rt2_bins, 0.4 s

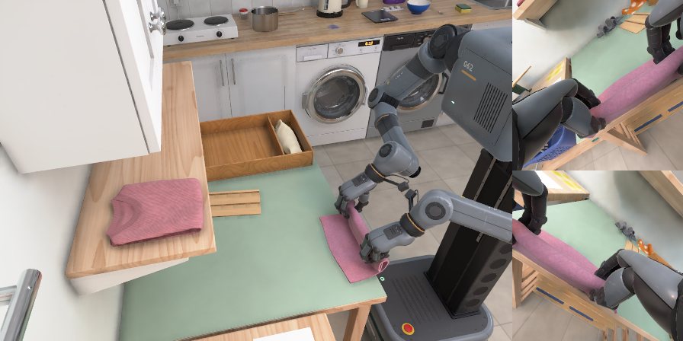R 420 -5 865, 6 3 -100, 100 1 6, 9, tips 17 32 123, 25 59 124, 6 58 124, -14 43 57. L 415 162 866, 6 -3 -100, -100 -2 -6, 10, tips 17 -35 123, 25 -62 124, 6 -61 123, -14 -43 57. Base. Camera 803 715 1699, -10 -76 -64, -98 17 -5

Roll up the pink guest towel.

0 135 128 128 127 175 128 255 128 128 128 128 128 128 128 128 128 128 128 128 135 127 129 127 175 128 255 128 127 128 128 128 128 128 129 128 128 128 128 128 128 128
